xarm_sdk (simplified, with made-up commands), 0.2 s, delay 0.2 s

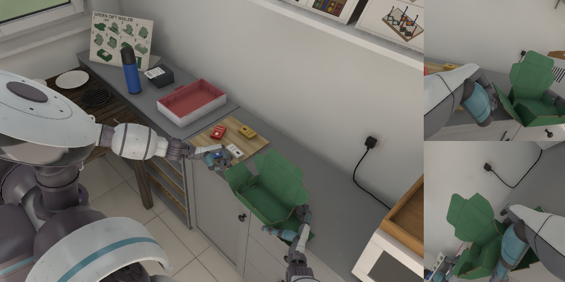R 689 -95 832, 11 99 -3, 99 -11 -4, 119, tips 0 -23 144, 30 160 130, 7 124 155. L 686 194 848, 18 -80 -57, -97 -6 -23, 0, tips 29 -54 100, 26 -60 154, 8 -54 93. Base. Camera 6 -515 1958, 46 56 -69, 76 -64 -1
right.set_servo_cartesian([689.0, -95.3, 831.8, -129.5, -87.2, 33.3])
right.set_gripper_position(850)
right.move_thumb(-0.2, -23.0, 144.2)
right.move_index(29.6, 160.2, 130.0)
right.move_middle(7.1, 124.1, 155.1)
left.set_servo_cartesian([685.8, 194.1, 847.6, -157.9, -52.4, -104.3])
left.set_gripper_position(0)
left.move_thumb(29.4, -54.1, 99.9)
left.move_index(25.8, -59.7, 153.6)
left.move_middle(8.2, -54.3, 92.8)
base.move(0.0, 0.0, 0.0)

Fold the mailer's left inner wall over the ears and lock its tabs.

right.set_servo_cartesian([687.4, -94.9, 825.7, -66.2, -87.0, -30.0])
right.move_thumb(-0.7, -18.7, 145.5)
right.move_index(29.7, 160.0, 130.1)
right.move_middle(6.8, 114.8, 155.9)
left.set_servo_cartesian([687.8, 181.3, 859.3, -158.3, -51.4, -104.0])
left.move_thumb(29.5, -54.5, 99.3)
left.move_index(25.7, -59.5, 153.9)
left.move_middle(8.9, -54.5, 93.5)
base.move(-0.1, -0.1, 0.0)
